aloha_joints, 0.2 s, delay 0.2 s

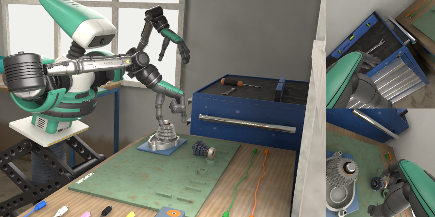R joints 133 54 -101 116 86 -55 13, 560 -102 117, 23 -11 -97, 65 76 7, 44, tips 15 6 124, 15 86 126, 6 44 74, -10 40 66, -21 39 59. L joints 56 93 16 125 103 -102 37, 379 330 266, 0 0 -100, -100 0 0, 96, tips 15 12 123, 21 -106 124, 4 -106 125, -13 -107 122, -28 -104 102. Torso joints 119. Base. Camera 962 -1169 422, -37 90 -23, 92 39 5
[0.976, 1.626, 0.278, 2.180, 1.794, -1.785, 0.641, 1.00, 0.015, 0.012, 0.123, 0.021, -0.106, 0.124, 0.004, -0.106, 0.125, -0.013, -0.107, 0.122, -0.028, -0.104, 0.102, 2.326, 0.947, -1.765, 2.018, 1.493, -0.962, 0.227, 0.46, 0.015, 0.006, 0.124, 0.015, 0.086, 0.126, 0.006, 0.044, 0.074, -0.010, 0.040, 0.066, -0.021, 0.039, 0.059, 0.119, 0.000, 0.000, 0.000]

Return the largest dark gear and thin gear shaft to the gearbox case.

[0.976, 1.626, 0.277, 2.181, 1.793, -1.785, 0.641, 1.00, 0.015, 0.012, 0.123, 0.021, -0.106, 0.124, 0.004, -0.106, 0.125, -0.013, -0.107, 0.122, -0.028, -0.104, 0.102, 2.175, 0.845, -1.726, 1.758, 1.771, -0.854, -0.523, 0.44, 0.015, 0.008, 0.124, 0.015, 0.086, 0.126, 0.006, 0.044, 0.075, -0.010, 0.040, 0.066, -0.022, 0.039, 0.059, 0.119, 0.000, 0.000, 0.000]
